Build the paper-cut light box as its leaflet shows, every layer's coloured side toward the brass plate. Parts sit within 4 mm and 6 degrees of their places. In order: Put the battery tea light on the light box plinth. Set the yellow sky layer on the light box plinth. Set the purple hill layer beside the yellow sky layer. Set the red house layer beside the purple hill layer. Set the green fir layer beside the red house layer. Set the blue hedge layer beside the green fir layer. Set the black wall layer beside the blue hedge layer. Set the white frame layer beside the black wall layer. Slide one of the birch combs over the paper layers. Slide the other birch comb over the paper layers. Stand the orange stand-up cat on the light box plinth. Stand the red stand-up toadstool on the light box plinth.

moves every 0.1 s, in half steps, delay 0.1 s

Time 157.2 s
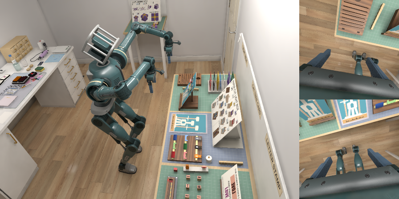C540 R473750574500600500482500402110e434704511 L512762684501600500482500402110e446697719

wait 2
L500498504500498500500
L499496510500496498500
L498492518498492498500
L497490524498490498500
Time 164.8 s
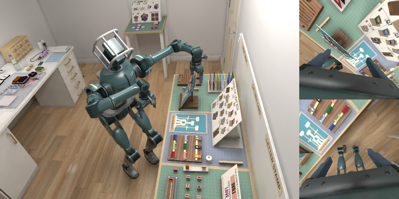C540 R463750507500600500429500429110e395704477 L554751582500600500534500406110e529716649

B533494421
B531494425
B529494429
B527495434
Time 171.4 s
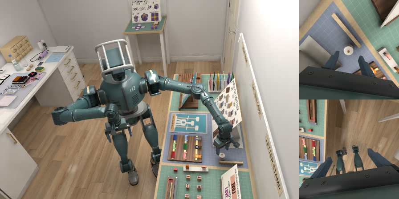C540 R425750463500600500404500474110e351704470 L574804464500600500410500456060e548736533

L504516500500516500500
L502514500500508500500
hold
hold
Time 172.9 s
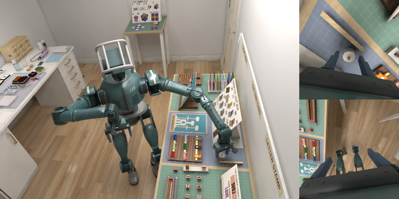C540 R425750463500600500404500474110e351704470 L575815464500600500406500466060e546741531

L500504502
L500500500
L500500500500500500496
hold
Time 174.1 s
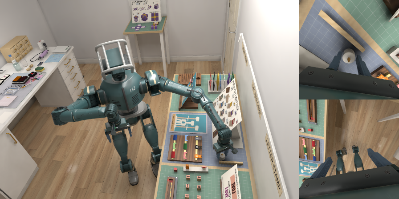C540 R425750463500600500404500474110e351704470 L575816464500600500406500466040e546742531

L500500500500500500496
hold
L500500500500500500496
hold
L500500500500500500496
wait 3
L500478500
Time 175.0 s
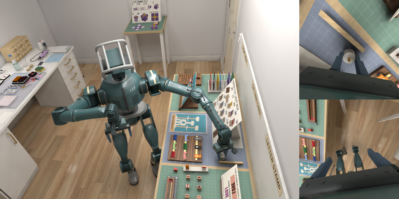C540 R425750463500600500404500474110e351704470 L575816464500600500406500466035e546742531

L498456500
L484442502498494500500e514462522
L467442507498486500500
L443450510496478498500
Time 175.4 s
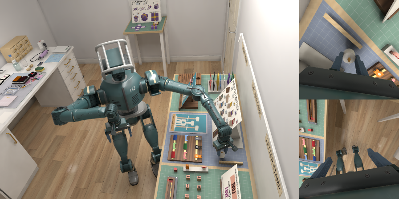C540 R425750463500600500404500474110e351704470 L573809464500600499407500464035e548738533

L424464512494472497500
L414470513492468495500
L414472513492466495500
L416472513494468495500
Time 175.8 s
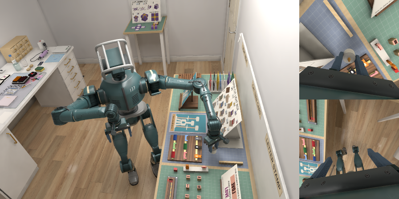C540 R425750463500600500404500474110e351703470 L559800466504600495415501447035e552732543

L420474514494470497500
L434480511494474497500e501486508
L451484509496480498500e498488498
L473492505e498492498
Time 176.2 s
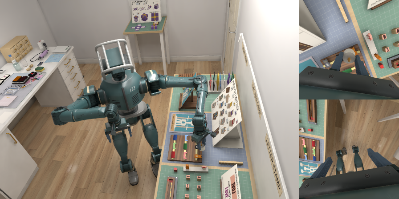C540 R425750463500600500404500474110e351704470 L542795469508599492429500430035e553729546

L492498501500496500500
hold
hold
L500500500
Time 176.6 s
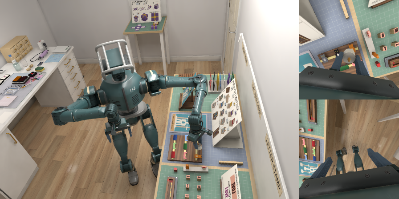C540 R425750463500600500404500474110e351704470 L539793470509599491433500426035e553728546

R500492500e500490500 L500492500e500492500
R500478500e500476500 L500478500e500478500
R500464500e500464500 L500464500e500464500
R500452500e500458500 L500452500e500458500
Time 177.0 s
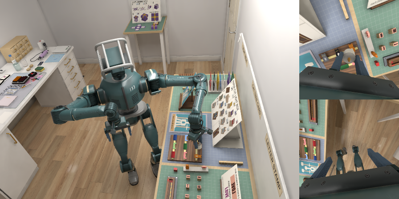C540 R425747463500600500404500474110e351702471 L539790470509599491432500426035e553726546

R500446500e502454502 L500446500e500456500
R500456500e500458502 L500456500e500460500
R500464500e500462500 L500464500e500462500
R500464500e500462498 L500464500e500462500
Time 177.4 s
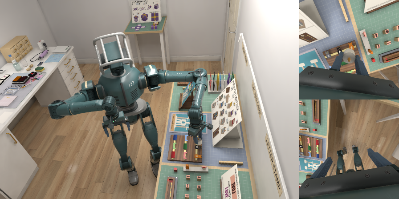C540 R425737463500600500404500474110e351692471 L539780470509599491433500426035e553717546

R500458500e500458500 L500456500e500458500
R500458500e500458500 L500458500e500458500
R500458500e500458500 L500458500e500458500
R500462500e500460500 L500462500e500458500
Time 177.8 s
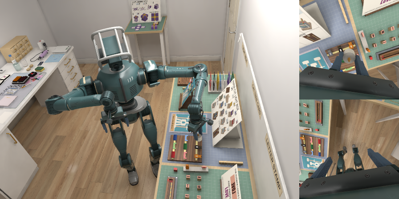C540 R425728463500600500404500474110e351683471 L539771470509599491433500426035e553708546

R500472500e498464498 L500472500e500464498
R500486500e498478498 L500486500e500478498
hold
hold
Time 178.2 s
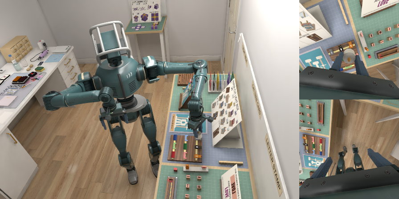C540 R425723463500600500404500474110e351676470 L539766470509599492432500426035e553701546

R500498500
hold
hold
B498496500
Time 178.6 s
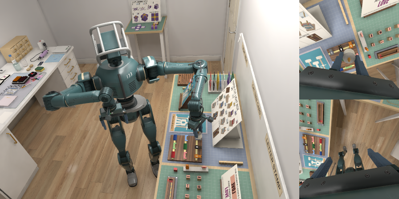C540 R425723463500600500404500474110e351676470 L539766470509599491432500426035e553701546

B494488500
B491480500
B489476500
B489477500
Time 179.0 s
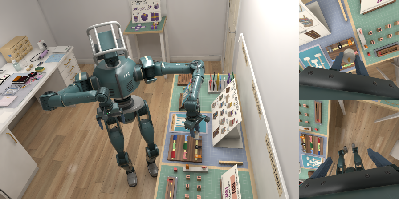C540 R419723464500600500404500474110e346676471 L533766471509599491433500426035e548701547

B492483500
B496492500
B498499499
B495503498
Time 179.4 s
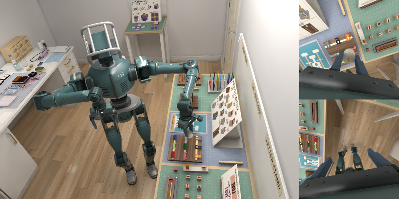C540 R412723465500600500404500474110e338676473 L525766472509599491432500426035e540701548

B489504497
B483504496
B478504494
B473506493
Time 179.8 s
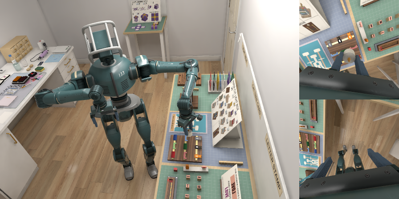C540 R411723471500600500403500475110e338676478 L525766476509599491432500427035e540701552

B469507492
B465508491
B460509489
B456510488
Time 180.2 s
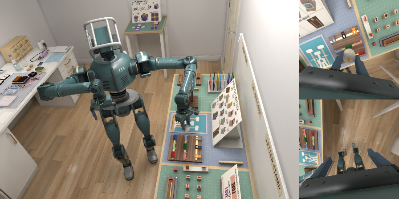C540 R408723485500600500403500477110e335676493 L522766487509599491430500429035e539701562

B452511487
B449512487
B445513486
B442513485
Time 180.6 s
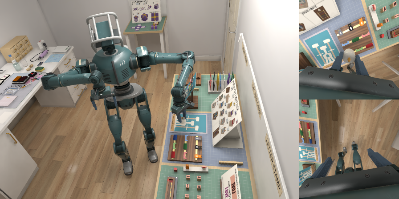C540 R404723506500600500402500481110e332676516 L518766505509599491427500431035e538701578

B439514483
B436515483
B434516482
B432516482
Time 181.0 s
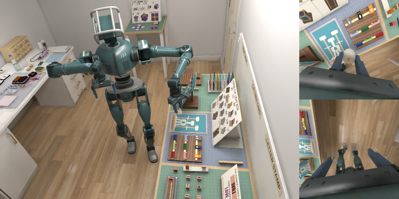C540 R401723534500600500401500486110e328676547 L514766527508599490424500435035e538701598

B430517481
B429517481
B428517481
B427517481
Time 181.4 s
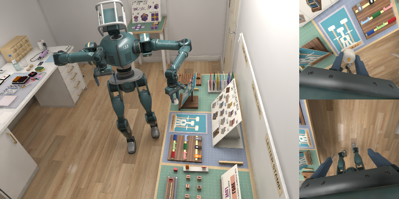C540 R398723566500600500400500492110e327676582 L511766552508599490420500440035e539701622

B426518481
B426518480
B427517480
B427517481
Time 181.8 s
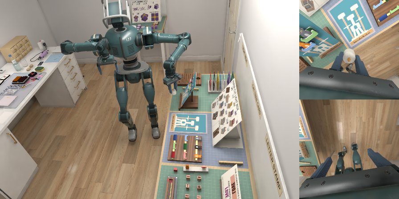C540 R398723599500600500400500497110e328676619 L510766579507599489417500444035e541701646

B428517481
B430517481
B432516482
B433516483
